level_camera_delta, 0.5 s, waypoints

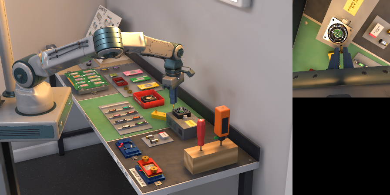R 91 821 1796, 0 100 0, -52 0 -85, 8. Base. Camera 943, -1 41 91, 100 3 0

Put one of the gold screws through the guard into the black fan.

R499509501500500500497 B500500500
